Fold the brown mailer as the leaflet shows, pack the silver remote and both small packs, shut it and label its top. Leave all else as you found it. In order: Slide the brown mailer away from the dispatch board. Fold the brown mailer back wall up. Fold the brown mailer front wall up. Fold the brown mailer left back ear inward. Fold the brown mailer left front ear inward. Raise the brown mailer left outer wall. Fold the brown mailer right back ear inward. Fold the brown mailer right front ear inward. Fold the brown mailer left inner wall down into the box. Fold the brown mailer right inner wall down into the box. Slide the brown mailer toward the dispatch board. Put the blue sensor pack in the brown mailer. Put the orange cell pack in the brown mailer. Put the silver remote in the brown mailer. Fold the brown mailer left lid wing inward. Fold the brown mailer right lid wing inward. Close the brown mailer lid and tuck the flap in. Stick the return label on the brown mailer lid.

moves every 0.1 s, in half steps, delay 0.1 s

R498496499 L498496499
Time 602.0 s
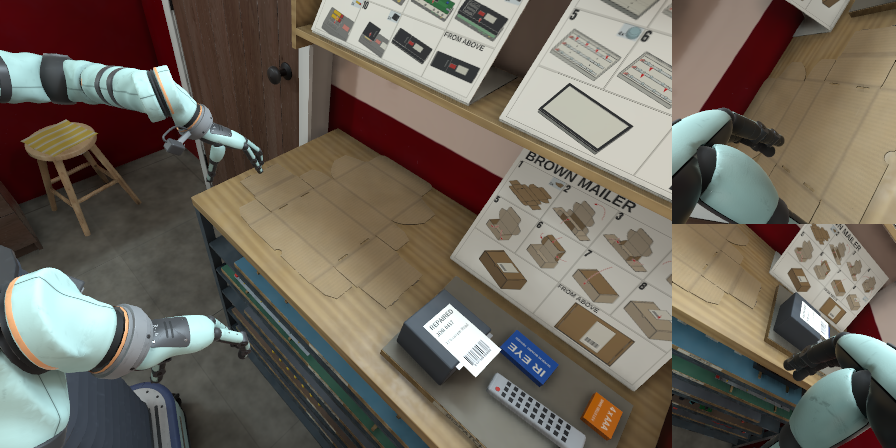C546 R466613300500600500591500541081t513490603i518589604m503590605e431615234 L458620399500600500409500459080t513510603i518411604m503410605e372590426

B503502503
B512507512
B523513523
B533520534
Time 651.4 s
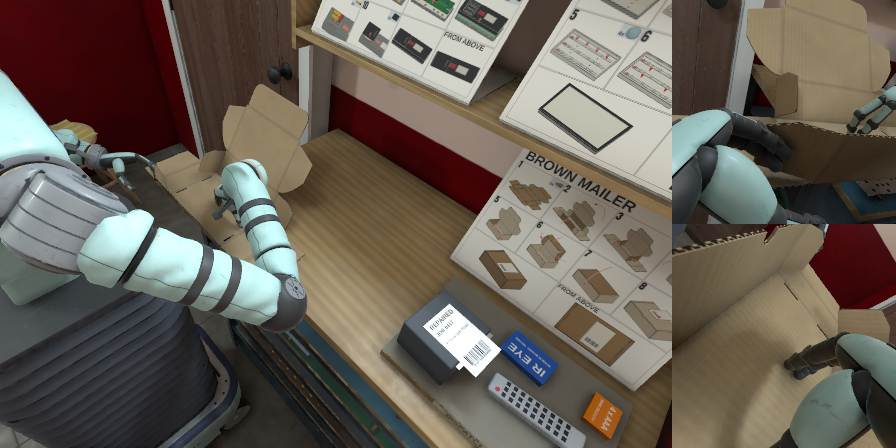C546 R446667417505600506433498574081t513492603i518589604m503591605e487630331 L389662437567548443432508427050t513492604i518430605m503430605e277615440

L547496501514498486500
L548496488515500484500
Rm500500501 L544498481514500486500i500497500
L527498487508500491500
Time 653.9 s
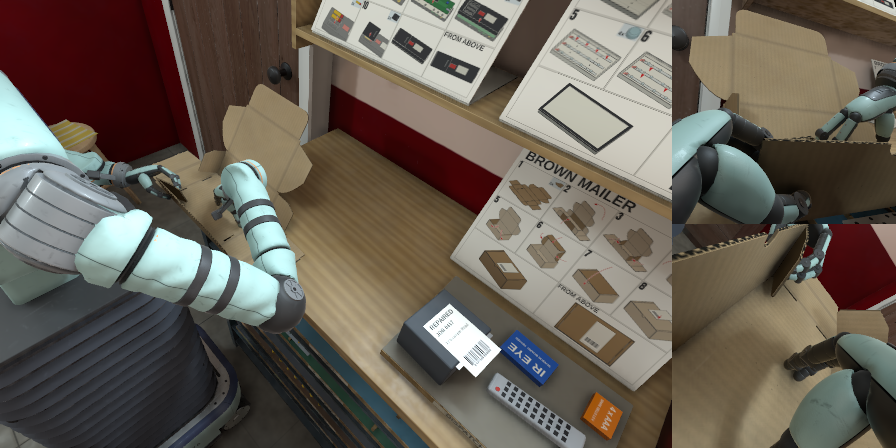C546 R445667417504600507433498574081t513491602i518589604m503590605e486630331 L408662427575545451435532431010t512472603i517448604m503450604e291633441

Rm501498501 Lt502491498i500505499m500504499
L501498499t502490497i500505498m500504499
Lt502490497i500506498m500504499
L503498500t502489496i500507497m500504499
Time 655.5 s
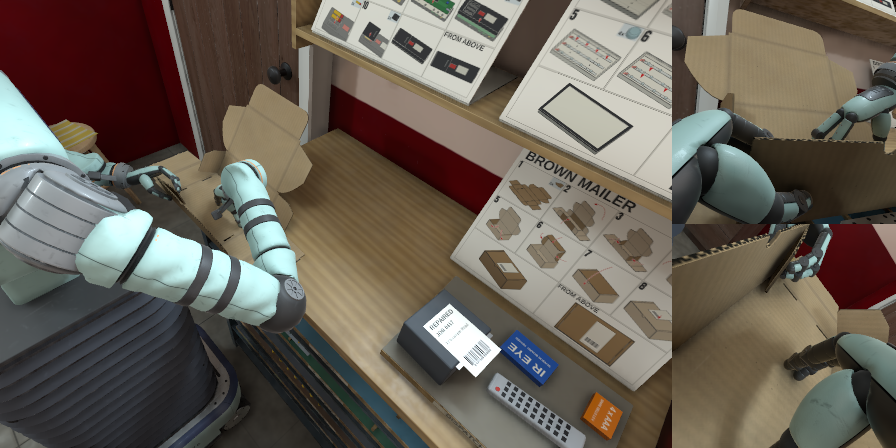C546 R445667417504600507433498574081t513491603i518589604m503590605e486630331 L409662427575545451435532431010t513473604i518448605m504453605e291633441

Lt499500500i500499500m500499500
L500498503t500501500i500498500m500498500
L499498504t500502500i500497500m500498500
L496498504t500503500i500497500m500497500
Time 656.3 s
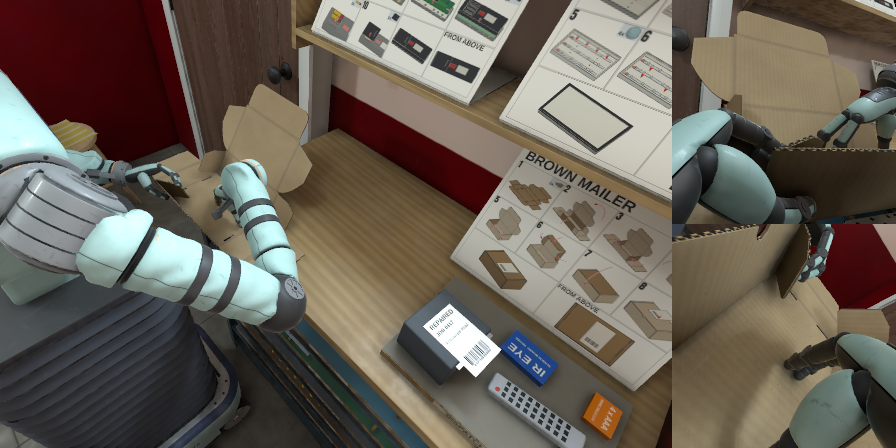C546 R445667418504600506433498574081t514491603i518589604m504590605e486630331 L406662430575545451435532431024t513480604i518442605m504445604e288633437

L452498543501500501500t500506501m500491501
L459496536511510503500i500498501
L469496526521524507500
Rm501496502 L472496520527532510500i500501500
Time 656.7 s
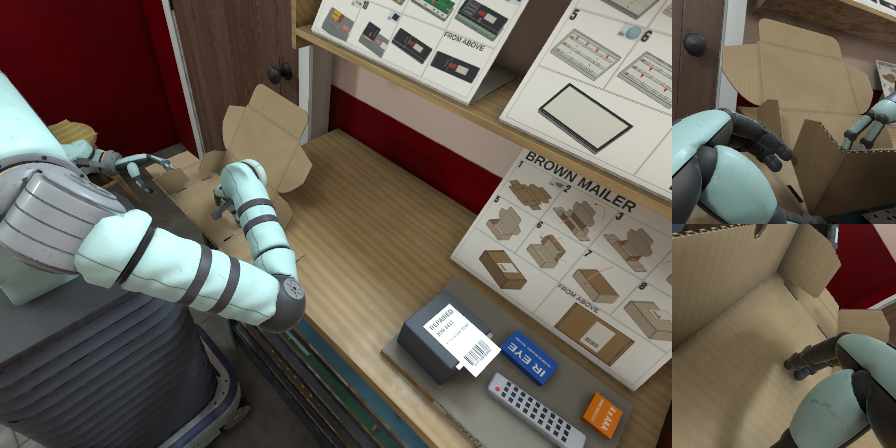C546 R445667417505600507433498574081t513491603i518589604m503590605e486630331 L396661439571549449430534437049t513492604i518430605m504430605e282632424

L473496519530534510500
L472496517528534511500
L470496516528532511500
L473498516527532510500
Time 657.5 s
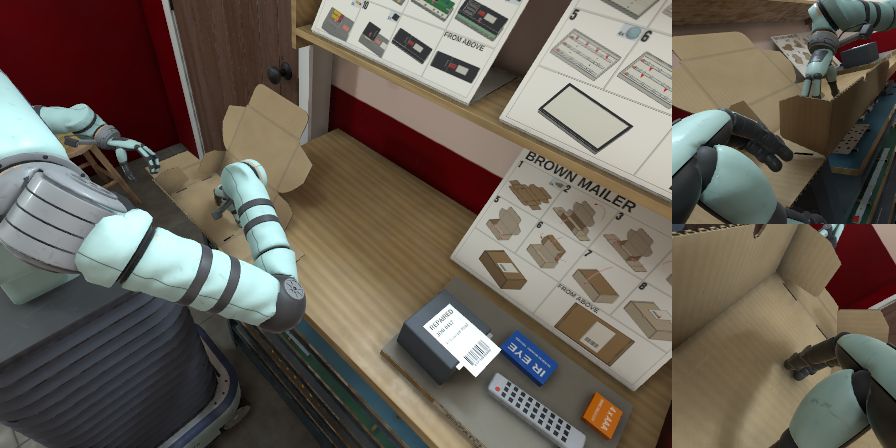C546 R445667418504600507433498574081t514491603i518589604m504590605e486630331 L383663446539577450409540490048t513491605i518431605m504430605e281622439

L480530509519492469500
L480536509518488462500
L483538509516488460500
L486538509516488460500
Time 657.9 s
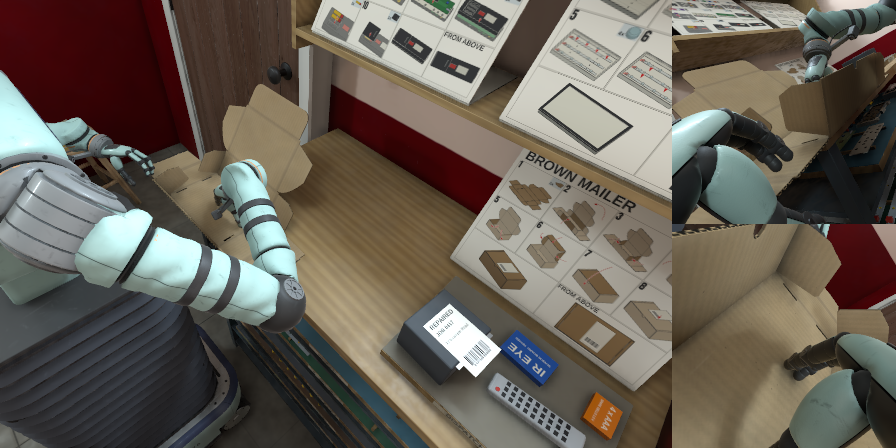C546 R445667417504600507433498574081t513491603i518589604m503590605e486630331 L378670449561572466423563495048t513491605i518431605m504430605e284635417

L486540509518488462500
L486542509518488462500
L486540511517488463500e563548461
L492538514515488464500e575550472
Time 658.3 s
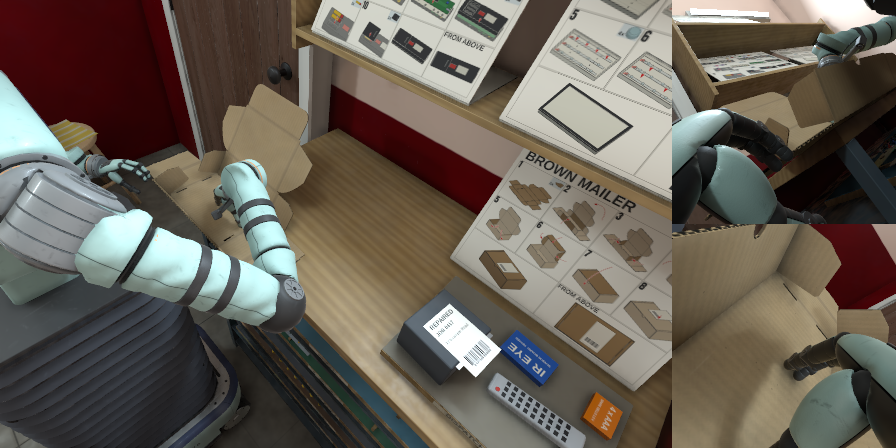C546 R445667417504600507433498574081t513491603i518589604m503590605e486630331 L376678451580556480443582498048t513491605i518431605m504430605e292643408

L502534518514490469500e579546491
Rm501496501 L522520529510494481500e569538509
L541504538e551526525
L546492542e540518531
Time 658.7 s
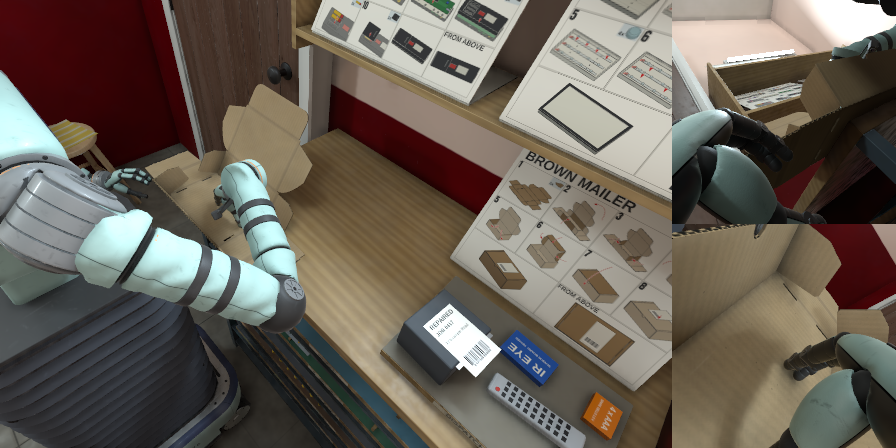C546 R445667417504600507433498574081t513491603i518589604m503590605e486630331 L378684456593537491463593504048t513491605i518431605m504430605e310654407

L543480539500502503500e530512529
Rm501495502 L529448525502508510500
L514412508503514517500
L513398496503520520500m499500500
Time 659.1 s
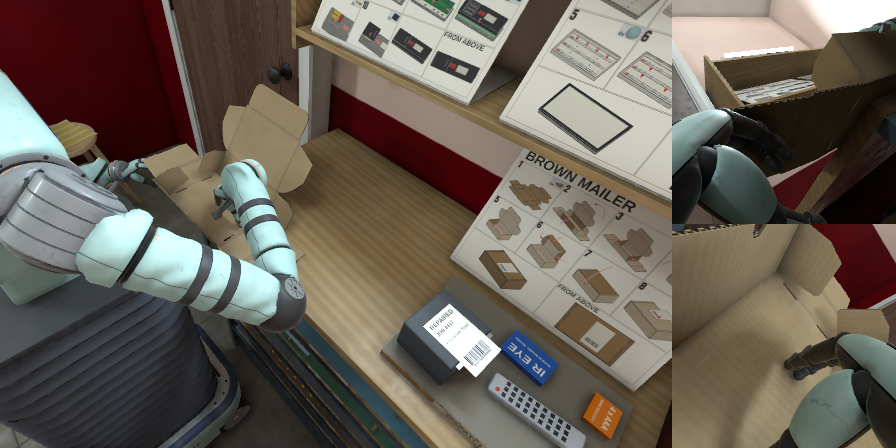C546 R445667418504600506433498574081t514491603i518589604m504590605e486630331 L385679463591540488460592505048t513491605i518431605m504430605e313655411

Rm500495502 L521400490506524523500
L531410485509528525500
L541416481509530528500
L549430475510530530500
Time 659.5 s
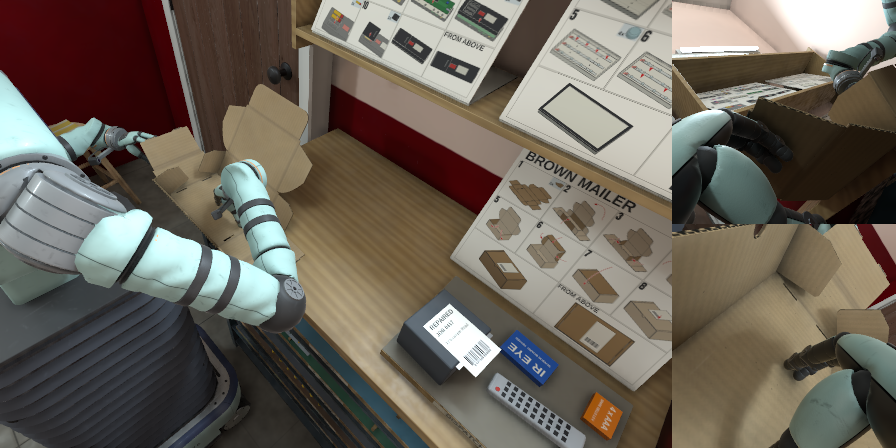C546 R445667418504600507433498574081t513491603i518589604m503590605e486630331 L390656460576559474444580520048t513491605i518431605m503431605e302648425

L553444471513530530500i500499500
L556454468516530530500m501499500
L559462465517528528500
L560472461519526527500
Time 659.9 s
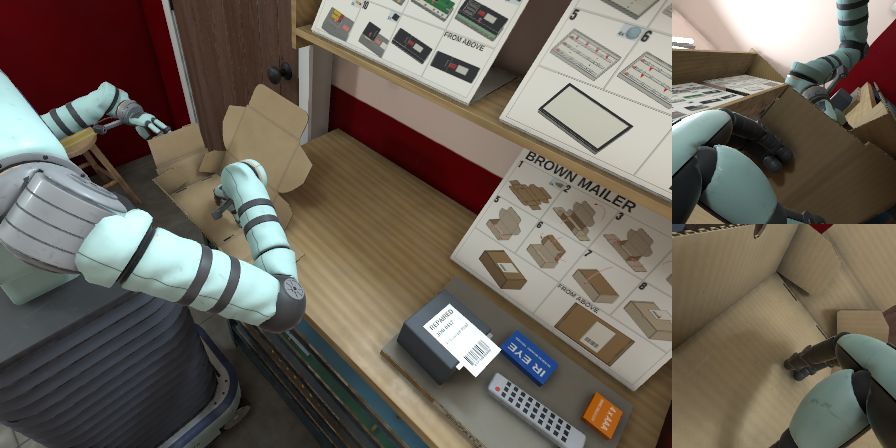C546 R445667418504600507433498574081t513491603i518589604m503590605e486630331 L400646454555576467435565539047t513491605i518431605m503431605e304643442

L558480461519524524500e565476580
L535488476513514515500
L511494491
Li500498501
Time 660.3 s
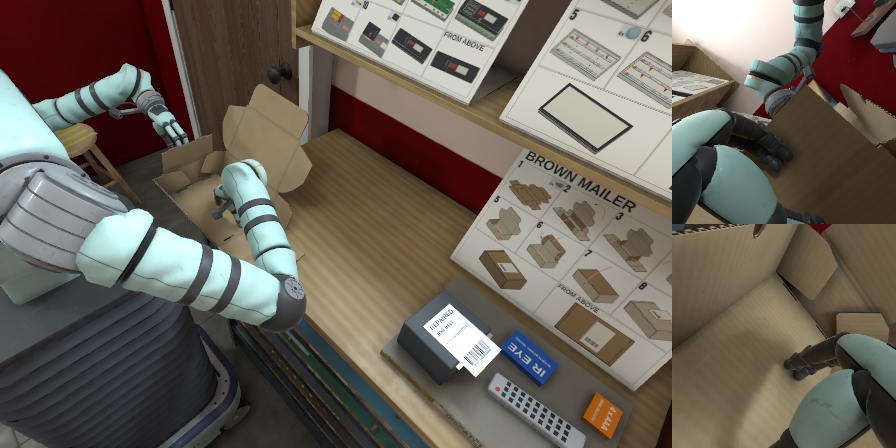C546 R445667418504600507433498574081t514491603i518589604m504590605e486630331 L411643448535588470433547557048t513491605i518431605m504430605e315637459

hold
hold
hold
Li500498500
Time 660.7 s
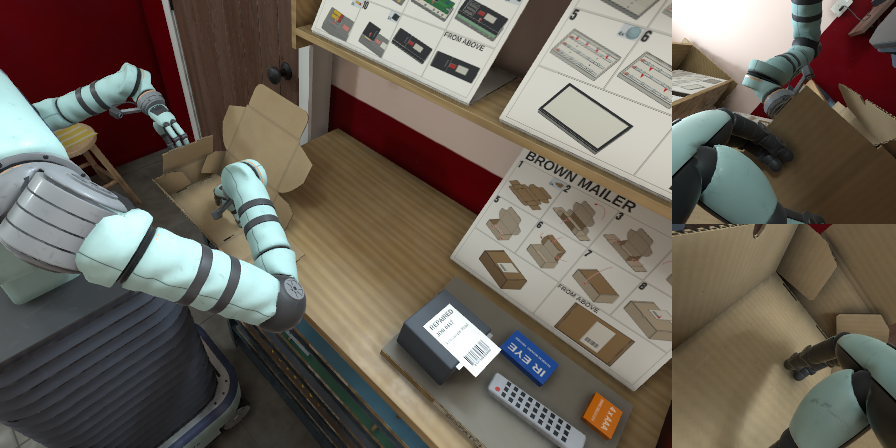C546 R445667418504600507433498574081t514491603i518589604m504590605e486630331 L411643447536588470433547557048t513491605i518431606m504430605e315637459

hold
L501498499i500497499
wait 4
Rt500513503i500495501m500493500 L468510519489488486500
R500512497t499517502i500489501m500488500 L434522539478476471500
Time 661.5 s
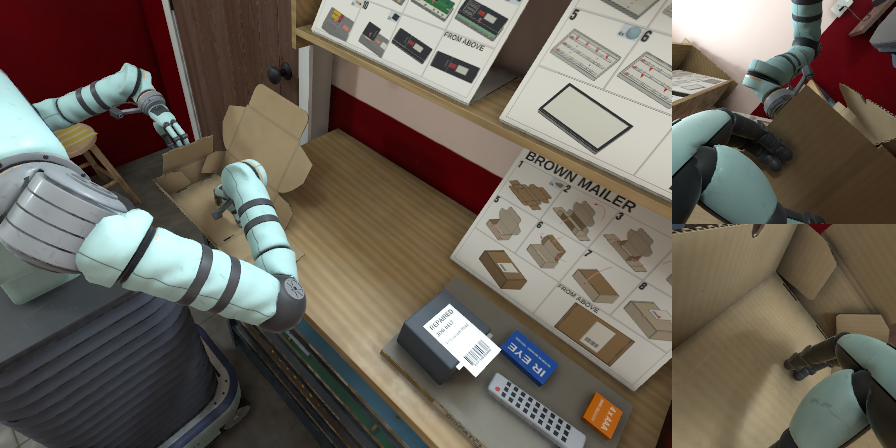C546 R445667418504600507433498574081t514491603i518589604m504590605e486630331 L411643447536588470433547557048t513491605i518430605m504430605e315637459

Ri500488501 L421530546478472468500
Ri500487500m500486501 L424538546481472471500e454528396
R501510499t500510501i500488500m500487500 L431550545486476478500i500501500e474522415
R503506497i500493500m500488500 L440548545491482486500i500502500
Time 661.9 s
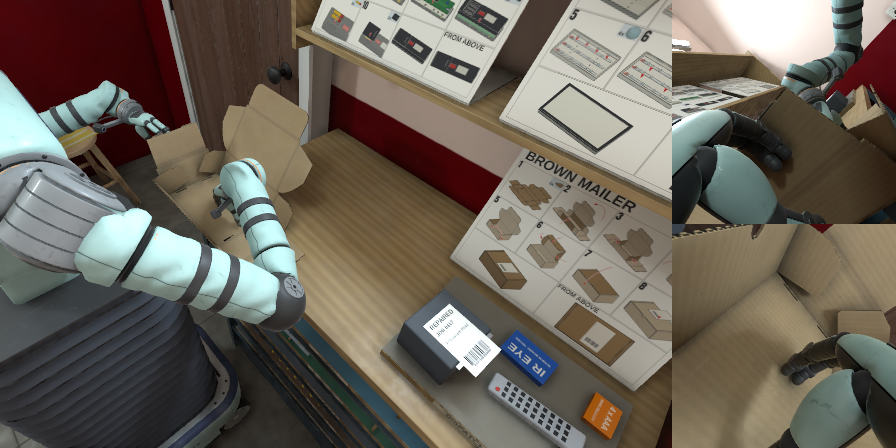C546 R445667418505600506433499575074t512496603i517581605m503583605e486630332 L396648457560572466437569536049t513491605i518428605m504430605e301643438

R506488494t501508501i500493500m500495500 L462498550501494504500
R508464491t501508501i500494501m500496501 L484442551512506522500
R515448484499504504500t501506500 L505412538519512532500
R522448474494510511500t500505500i500495500m500498500 L520408520520514534500
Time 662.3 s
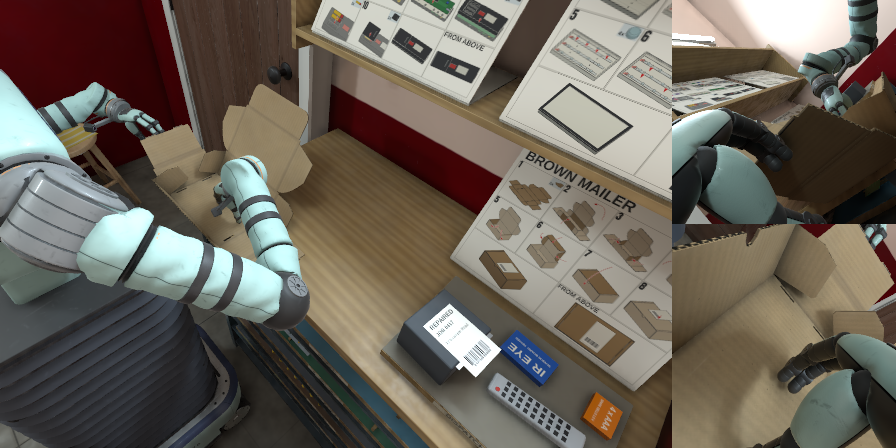C546 R446664417505600505433499575057t512504604i517573605m503573605e488627331 L387648468561573470434568533048t513491605i518430605m504430605e297639440

R538460461489522523500t501519499i500486499m500493499 L530428498519512529500
R555474450485532533500t500503500i500499500m500499500 L534452483514510522500
R562482446481538537500t500498500i500503500e508472426 L538464473512510520500
R562486446481538537500e502474429 L539470468514510520500
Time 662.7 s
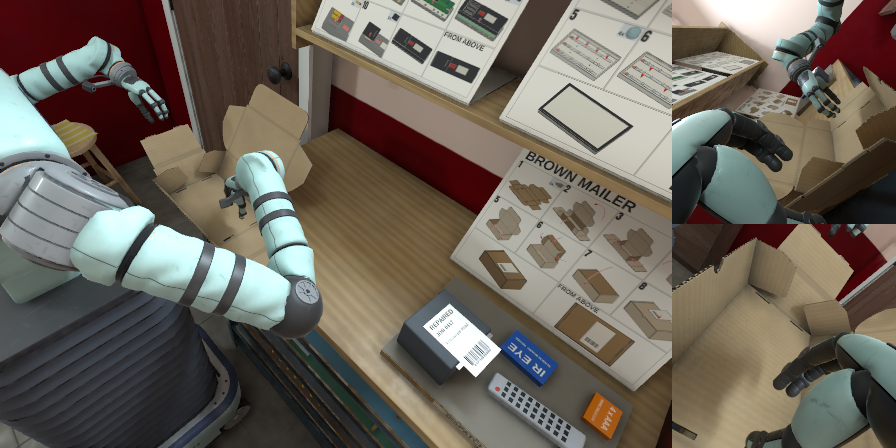C546 R456655407485599497450495586039t513515604i517565605m503569605e493618317 L394633469538590476424544548048t513491605i518430605m504430605e300622463

R563488447481538537500e499470432 L541474467514510520500
R563490450481540537500 L541478467513508518500
R557496458486540537500 L543484461512508517500
R552502467493540538500 L546490456511508514500
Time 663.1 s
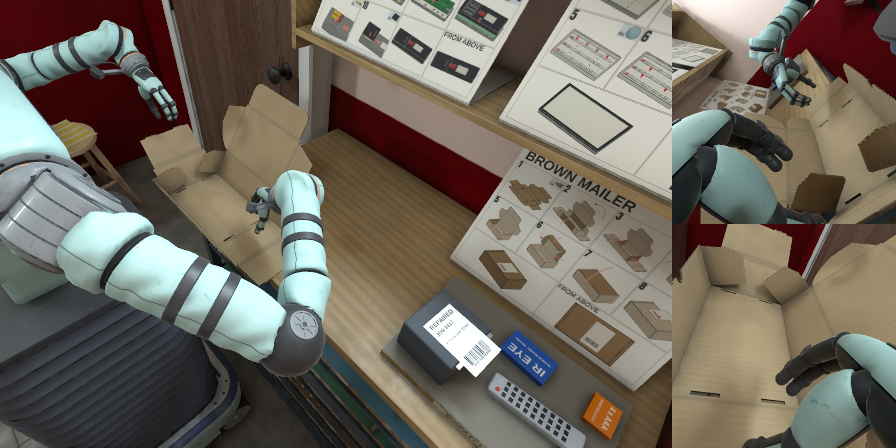C546 R469652397456589492479498598050t513508604i517570605m503570606e492612303 L402628462522596484423527557048t513491605i518430605m504430605e310613475

R549508475499540538500 L550498451510508513500
R548512480503542537500 L553504446509510511500e584506529
R545516485506542537500 L554510441510510510500e591512522
R544518490506542537500 L553514443510508510500e589510514
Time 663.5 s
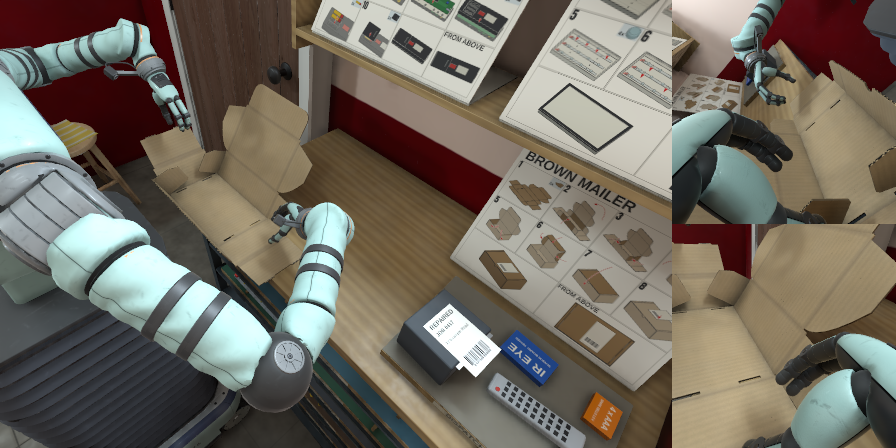C546 R479654392432573510512497599050t513508604i517570605m503570606e487615294 L414629451510599491425514564048t513491605i518430605m504430605e327612481

R544518501506542534500 L550524446509508508500e585514505
R543520516506540531500 L546538450507506507500e576524496
R544524555506534525500 L538560459504504504500e554544482
R543524590509528517500 L529580464e531562469
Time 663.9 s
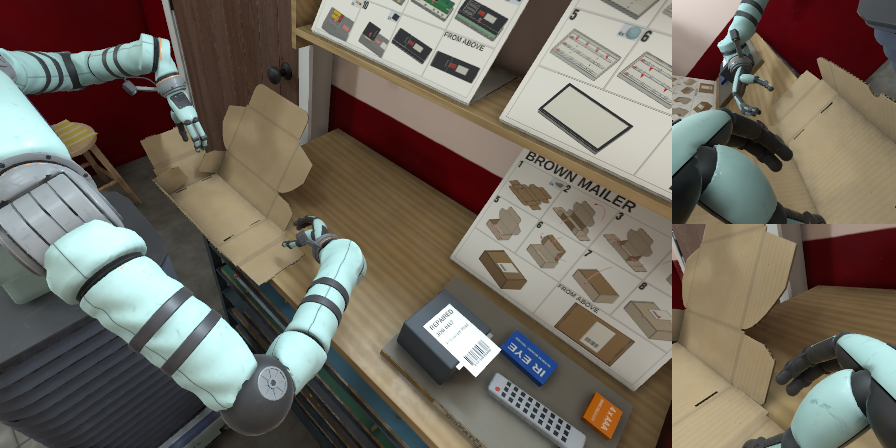C546 R488658394423554533539499592050t513508604i517570605m503570606e483620293 L423635442503600497427505568048t513491605i518430605m504430605e341614482

R524522602507522513500 L522594474e512570459
R500516595506518508500 L515600481e501570453
R471508570 L506594489e490562453
R454500544 L498584493
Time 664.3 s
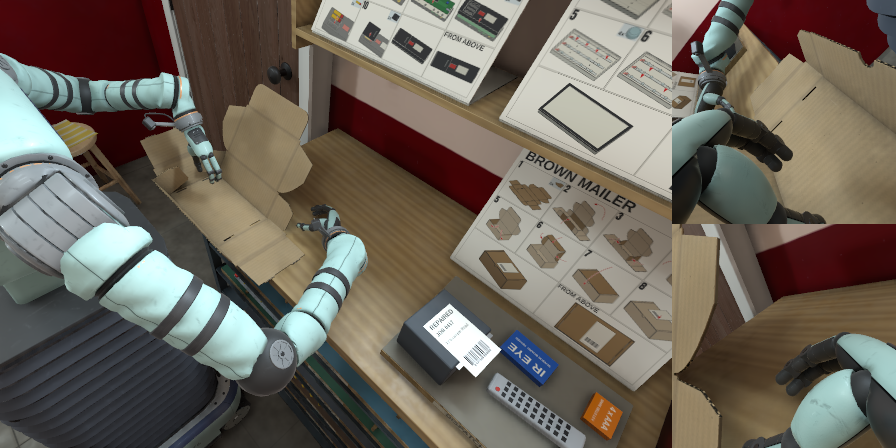C546 R494663416424542549555501584050t513508604i517570605m503570606e483631310 L430657436502600497427504569048t513491605i518430605m504430605e344631472

R464496523 L496558496
R485498510 L497530497
L499518499
hold
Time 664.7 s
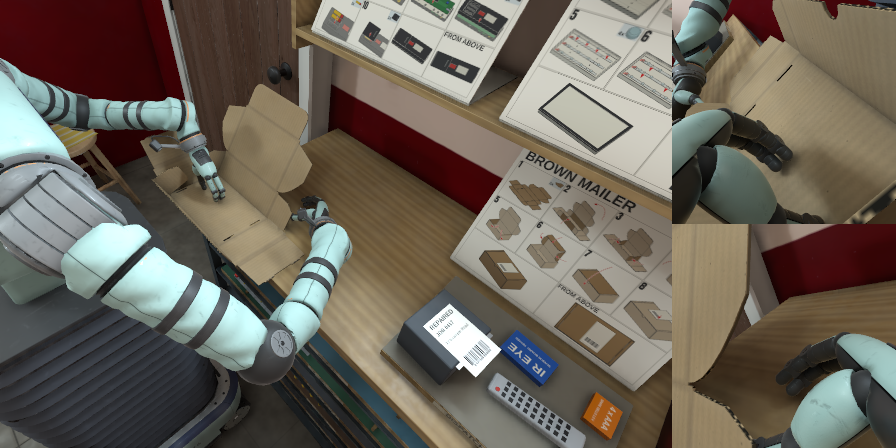C546 R488663420425543550555500583050t513508604i517570605m503570606e483632312 L429666435503600497427504569049t512492604i518430605m504430605e343634469

L497516503t501498500
hold
Lt501497500
R497496500
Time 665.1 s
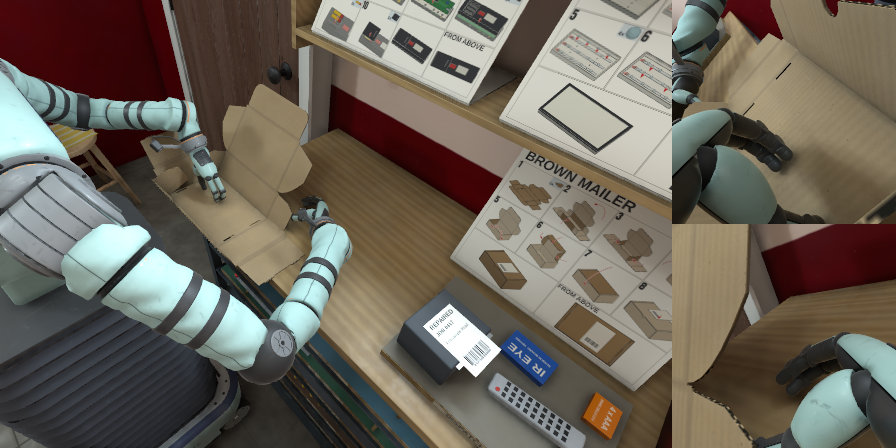C546 R488663420425543550555500583050t513508604i517570605m503570606e483632312 L430667435502600499427502569049t513492604i518430605m504430605e344634469

R489494494496502504500 Lt500498501
R474492483489502511500 Lt500498501
R464490479483500517500
R460490484480500520500 Lt500497501
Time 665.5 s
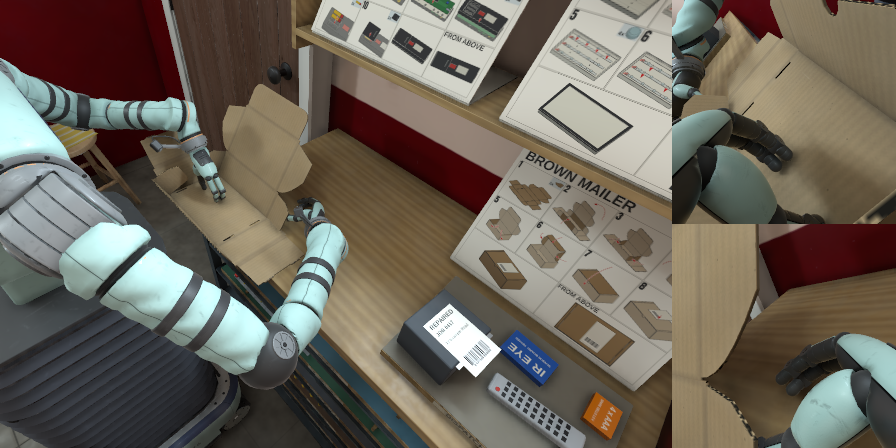C546 R484662418423541548556508583050t513508604i517570605m503570606e484629310 L430667435502600499427502569049t513492604i518430605m504430605e344634469

R457490492479500521500 Lm499500500
R456490502478500523500 Lt500497501
R455492512476500524500
R456496519478500526500 Lt500496501
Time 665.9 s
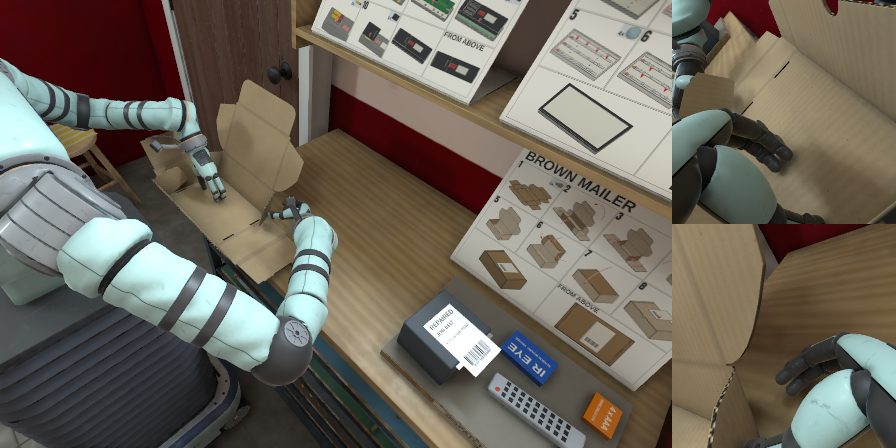C546 R475661416416535542553531579049t512509604i517570605m503570606e489621308 L430667435502600499427502569049t513492604i518430605m503430605e344634469

R468498516482500519500t502498500 Lm500500501
R483498509
hold
hold
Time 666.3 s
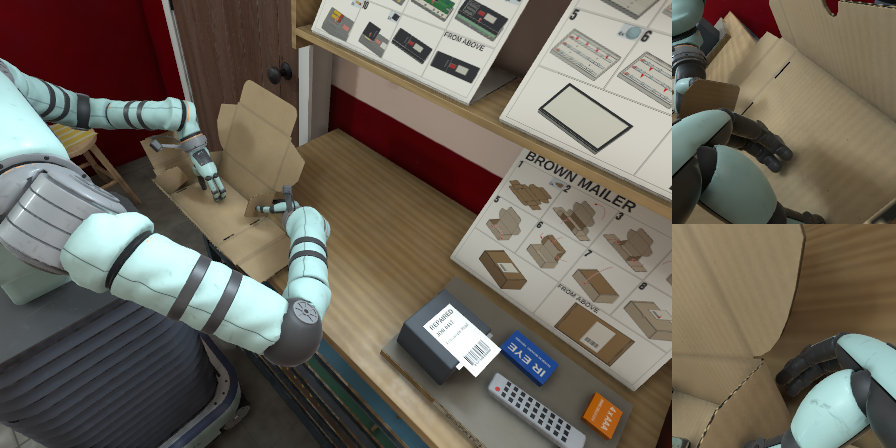C546 R469661419413530539549544575050t512508604i517570605m503570606e492618313 L430667435502600498427502569048t513491605i518430605m503430605e344634469

hold
R500498503500500500500
Rt500503500i500497500m500497499 Lt500496500
R494500509499500501500t500509500i500491500m500491500
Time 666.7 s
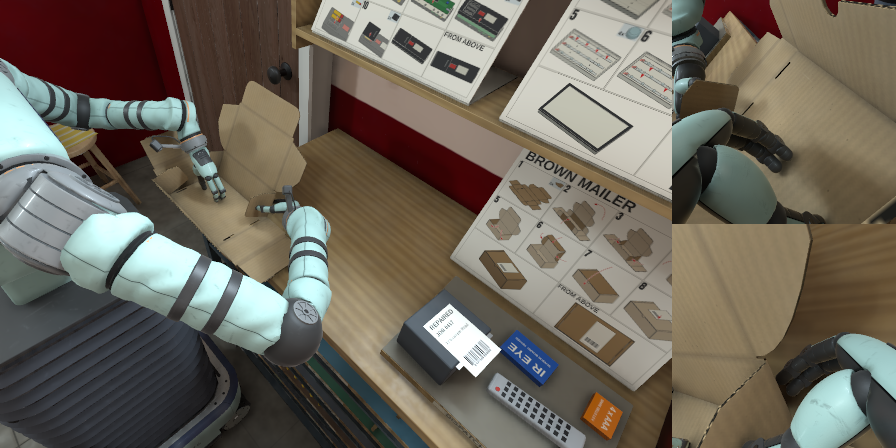C546 R470661419413530539549544575050t513507604i517570605m503570605e492618313 L430667435502600499427502569048t513491605i518430605m503430606e344634469

R489500517497500503500t500513500i500488500m500488500
R489502520496500504500t500512500i500488500m500488500 Lt500496500
R490504521496500504500t500508500i500489500m500489500
R490502521496500504500t500504499i500499499m500501499
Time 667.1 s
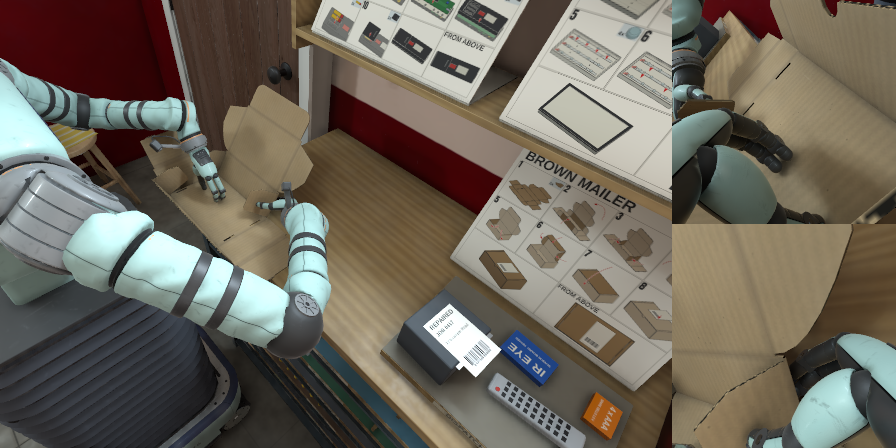C546 R468661423412528538547547574027t513517605i517557605m503557605e493619318 L429667435502600499427502569048t513491604i518430605m503430606e344634469

R489502520496500504500
R490502519497500503500t501509498i500496499m500498499 Lm500500499
R492500517497500503500t501507499m500496500
Lt500496501
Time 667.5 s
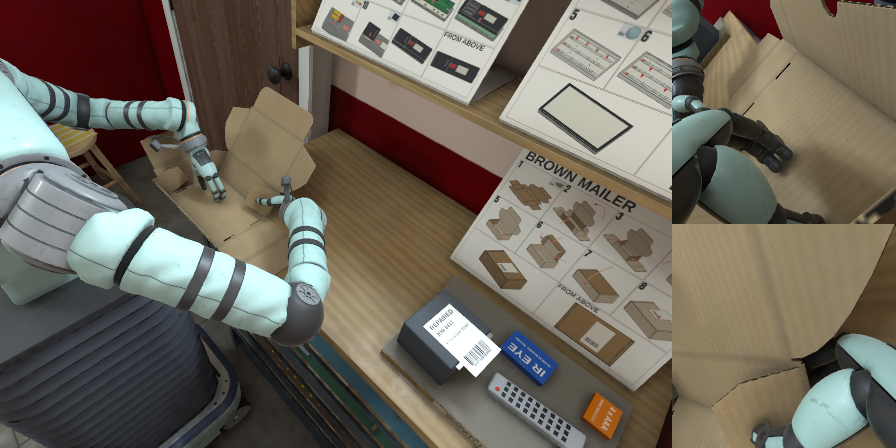C546 R466662426411527537546550573023t513521603i517556604m503557605e493620321 L429667435502600499427502569048t513491604i518430605m503431605e344634469

R497498503t501504500m500498500
Rt500505499i500496499m500497499
Rt500506499i500495499
Rt500507499i500494499m500497500 L499498501500500500500
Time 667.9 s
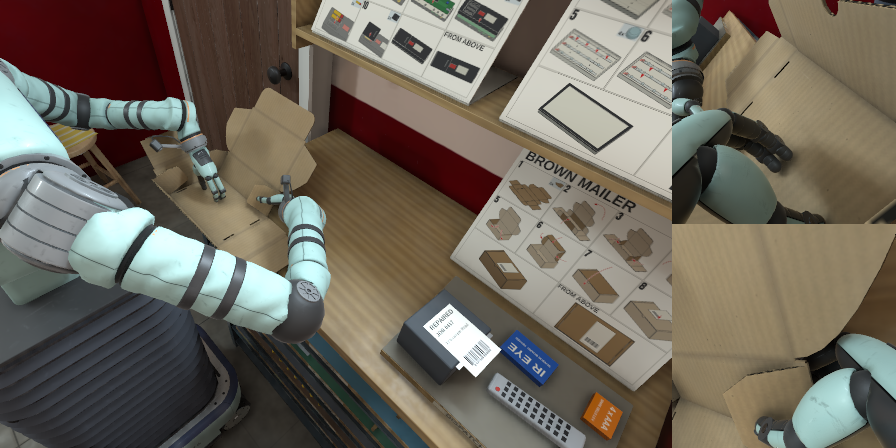C546 R466662427411526537545551573013t513526603i517552604m503552604e493620322 L430667435502600499427502569048t513491605i518430605m503431605e344634469

Rt501507499i500494499m500497500
Rt501508498i500493498m500496500 Lt500498500
Rt501508498i500493498m500496499 Lt500501499
Rt501509497i500492497m500496499 Lt499502499
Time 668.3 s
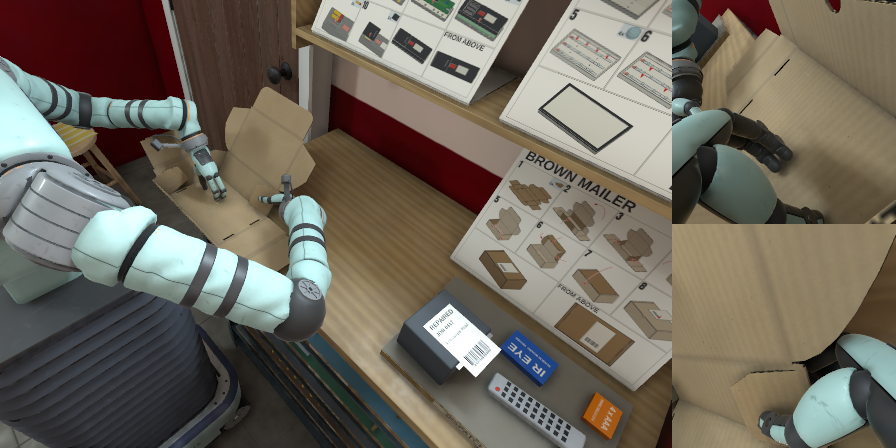C546 R466662427411526537545551573006t513530603i518549604m503549604e493619322 L430666436501600499427501569045t513488605i518430605m503431605e344633470

Rt500505499i500494499m500498500 L497502497
R497498497t500502499i499496499 L494510494496500496500t500502499
R496498496t500501500i499497500m500500501 L493514493494502494500t500502500m500500501
R497498497501500499500t500501500i499498499m500501500 L493516496
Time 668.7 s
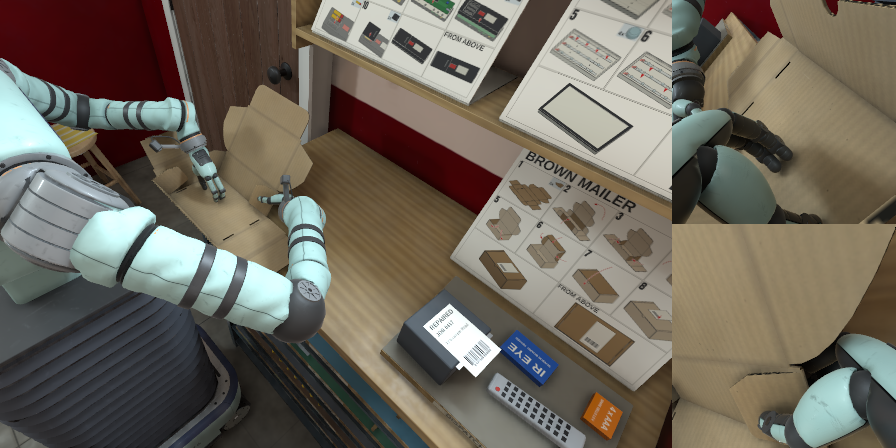C546 R465662427411526537545551573006t513530603i518548605m503547604e493619322 L429667435503600498427504569047t510491604i518430605m503431605e343634469

R499498499t501500500 Lt503501501
Rt500501500i500498500m500499500 Lt505501501
hold
Rt500500501i500498500m500499501 Lt506501502
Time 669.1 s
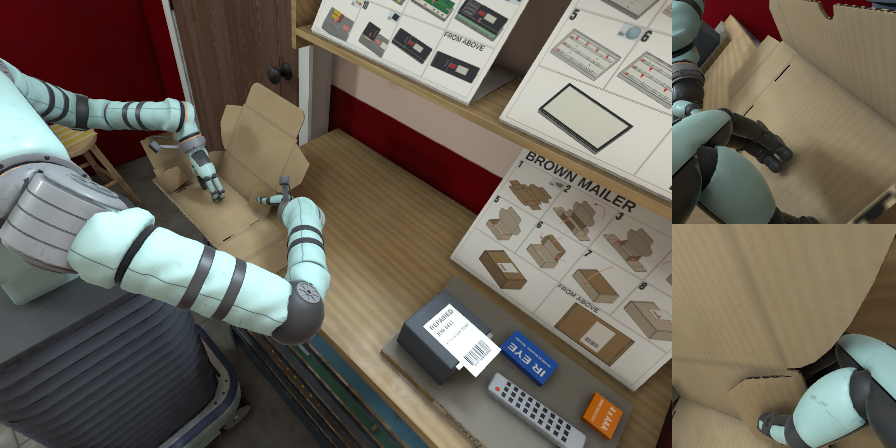C546 R465662426411527537546550573007t513529604i517549605m503548604e493619322 L429667435503600498428503569047t509491603i518430605m503431606e343634469

Lt506501502
Rt500499500i500499499m500501500 Lt507501502
hold
Lt508501501
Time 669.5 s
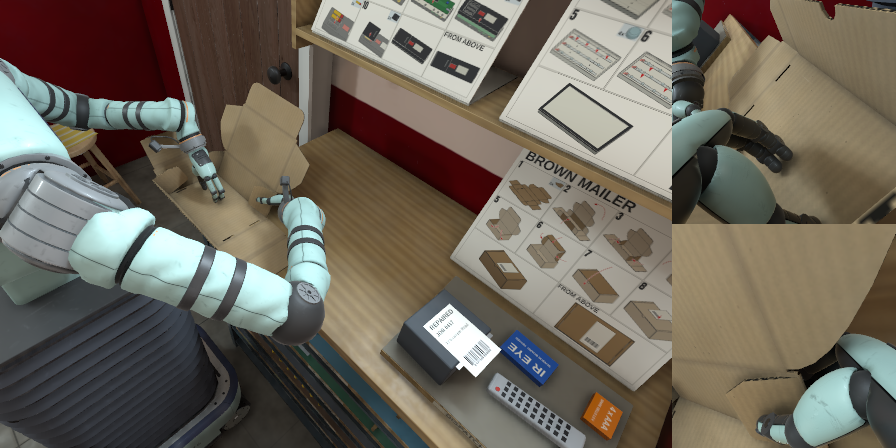C546 R465662426411527537546550573009t512527604i517549605m503548605e493619321 L429666435503600498428503569047t510491605i518430605m503431606e343634469

Rt501500500i500499500
Lt508501501
Lt509501501
R499498501
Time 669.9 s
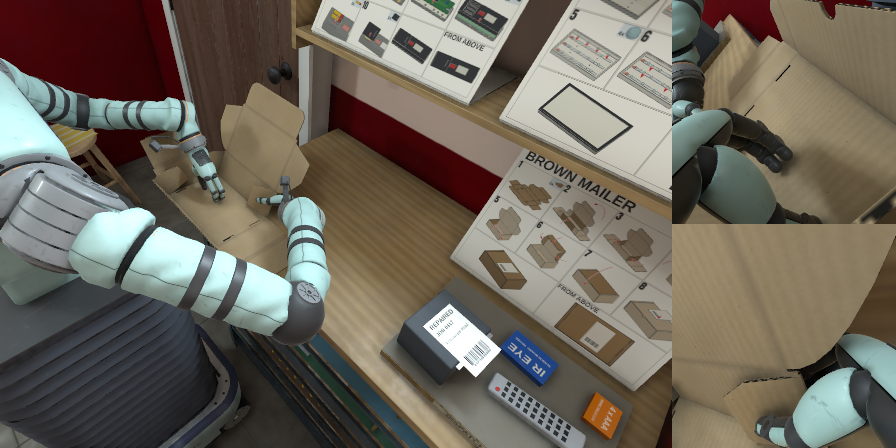C546 R465662426411527537546550573010t512526604i518549605m503549605e493619321 L429666435503600498428503569047t511491605i518430605m503431606e343634469

hold
R499498501i500499500 Lt510502500
hold
hold
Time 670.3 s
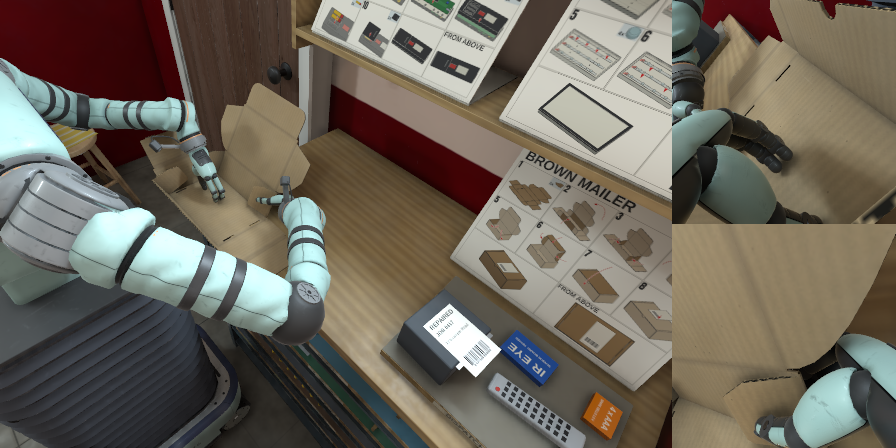C546 R466662426411527537546550573011t513526604i518549605m503548605e493620322 L429666435503600498428503569047t511491604i518430605m503431606e343634469

R499498499 Lt510502500
R500498497t500501500i500500499 Lt511502500
R500498497t500499500i500501500
R501496499m500501500
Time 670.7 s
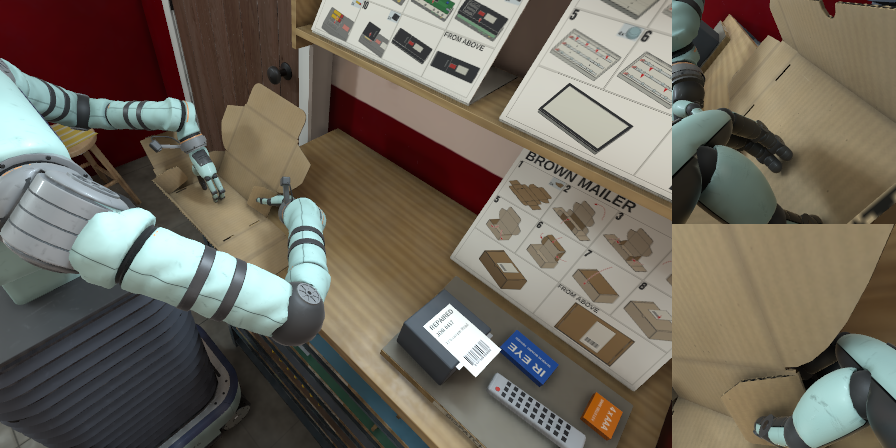C546 R466662426411527537546550573011t513525605i518549605m503548605e493620321 L429667435503600498428503569047t511491604i518430605m503431606e343634469

R501496499t500498500i500502500m500502500 Lt511502501
R506498494t500498500i500502500m500503500
R517496480t500496500i500504500m500505500 Lt512502501
R531494466t500491499i500511500m500511500
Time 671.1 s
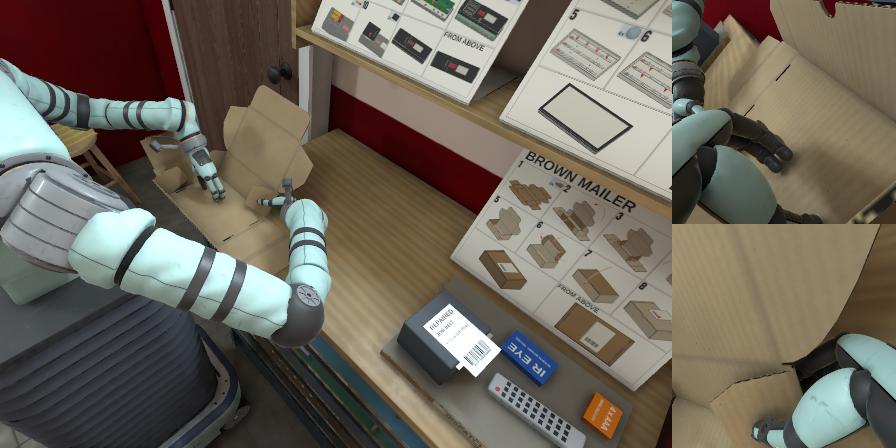C546 R467662424411527537546550573016t513522605i518552605m503551605e493620320 L429667435503600498428503569047t512491604i518430605m503431606e343634469

R538496456t500484499i500515500m500515500
R536496449503500497500i500516500m500516501 Lt512502501
R525494435513504481500t500492500
R512492422524508467500m500506500 Lt513502501
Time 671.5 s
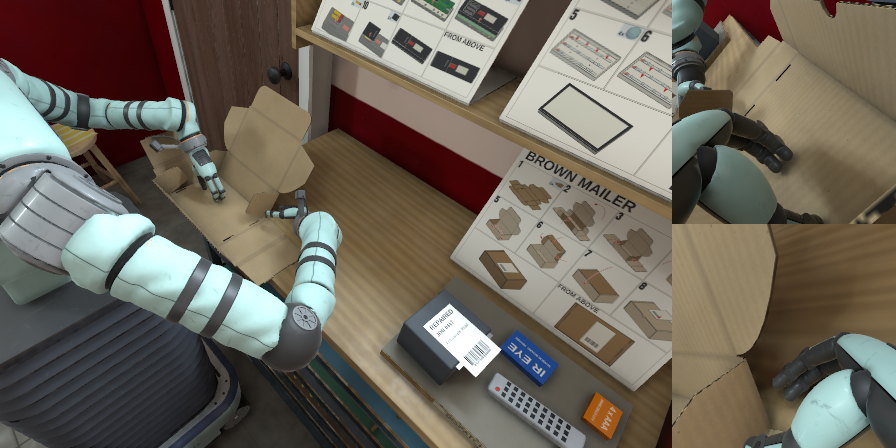C546 R476662412413530540550544575048t513508604i518569606m503568606e491618307 L430666435503600498428503570048t512491604i518430605m503431606e343634469

R503492414529510459500
R496494412531510457500
R482494415529510461500
R465494416522510469500 Lt513501500
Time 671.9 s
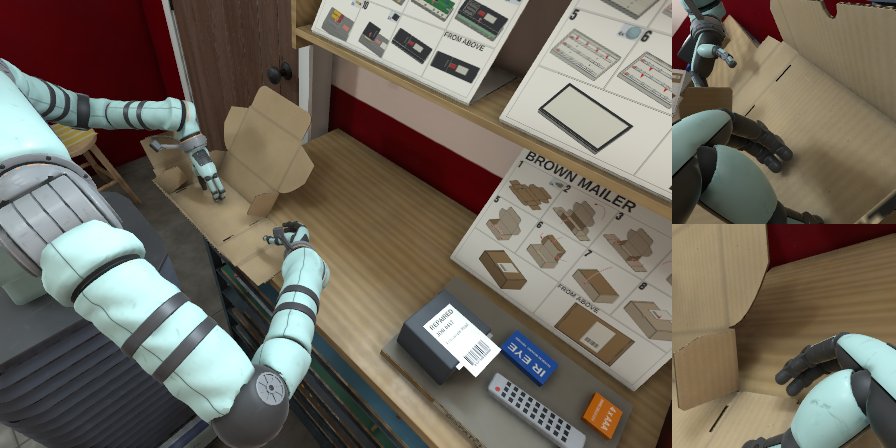C546 R477661393429545554564510576050t513507604i518571606m503570605e478618283 L430666435503600498428503570048t512491605i518430605m503431606e343634469

R438494417513510481500
R413494420504512493500
R403494425501512499500
R402494429500510500500
